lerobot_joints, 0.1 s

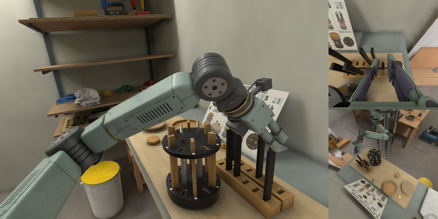R joints -79 92 63 108 105 78 -35, 789 227 1041, 70 8 -71, 11 -99 0, 21. Torso joints 611. Base. Camera 444 -100 1272, 23 92 -31, 96 -27 -9
{"j1.pos": -79.4, "j2.pos": 91.9, "j3.pos": 62.9, "j4.pos": 108.0, "j5.pos": 105.3, "j6.pos": 78.2, "j7.pos": -34.7, "grip.pos": 18, "t1.pos": 611.5, "forward.pos": 0.0, "left.pos": 0.0, "turn_left.pos": 0.0}

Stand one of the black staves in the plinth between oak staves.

{"j1.pos": -79.5, "j2.pos": 91.5, "j3.pos": 63.3, "j4.pos": 108.2, "j5.pos": 105.7, "j6.pos": 78.0, "j7.pos": -34.7, "grip.pos": 18, "t1.pos": 611.3, "forward.pos": 0.1, "left.pos": 0.1, "turn_left.pos": 0.0}
